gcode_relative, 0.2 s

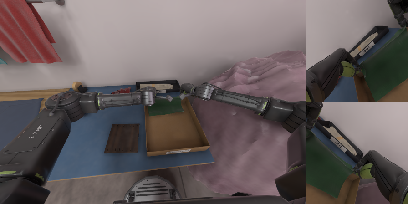R 599 -223 876, 29 2 -96, 93 21 29, 0, tips 12 41 125, 17 50 125, 6 45 63, -10 43 56, -22 42 51. L 585 -19 873, 29 2 -96, -95 12 -28, 0, tips 18 -39 125, 17 -51 126, 6 -45 63, -10 -43 56, -22 -42 51. Base. Head -3 46. Camera 102 -1 1344, 69 -4 -72, -5 -100 0

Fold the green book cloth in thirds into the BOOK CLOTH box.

T1 G91 G1 X-1.6 Y0.8 Z-4.4 A0.3 B-0.6 C0.0 S0.0
T2 G91 G1 X-2.7 Y0.2 Z-4.0 A-0.2 B-0.2 C0.0 S0.0
M100 (base) -0.1 0.4 0.0
